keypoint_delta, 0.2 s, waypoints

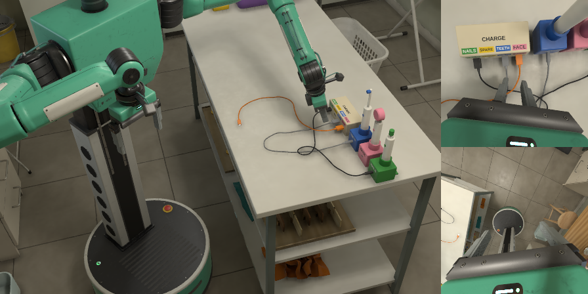R -253 862 972, 0 100 0, -69 0 -72, 110. L 314 1260 1492, 30 95 0, -1 0 -100, 28. Base. Camera 1345, -4 68 73, 100 6 0

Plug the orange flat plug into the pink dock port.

R500500500501500500501500500 L464498515490501489506501488 B500500500
